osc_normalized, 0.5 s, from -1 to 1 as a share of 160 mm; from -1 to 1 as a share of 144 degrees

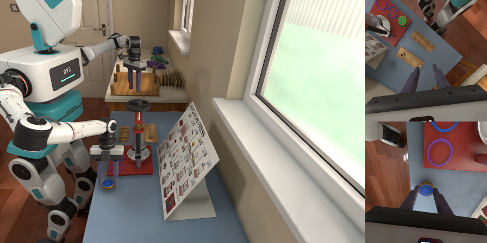R 411 -208 34, 7 -25 -97, 96 26 0, 50. L 341 310 267, 0 0 -100, -92 39 0, 44. Base. Camera 798 -891 786, -11 86 -49, 98 18 9

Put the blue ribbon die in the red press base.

[-0.270, 0.573, 0.150, -0.001, 0.001, 0.247, 0.38, 0.000, 0.000, 0.000, 0.000, 0.000, 0.000, 0.31, 0.000, 0.000, 0.000]
